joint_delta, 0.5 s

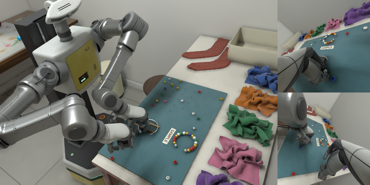R joints 52 92 -34 118 109 -63 -9, 561 -363 139, 0 0 -100, 64 77 0, 9, tips 17 32 122, 18 70 124, 7 47 80, -11 44 72. L joints 119 4 -100 95 91 -86 147, 535 -191 24, 0 0 -100, -80 -60 0, 9, tips 16 -33 134, 17 -68 135, 7 -47 80, -11 -44 71. Torso joints 513. Camera 888 -717 786, -41 64 -65, 89 45 -11

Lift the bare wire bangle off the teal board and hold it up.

R500500500500500500500499t500500500i500500500m500501500r500500500 L500499501501500500501491t501493499i501507500m500500500r500501500
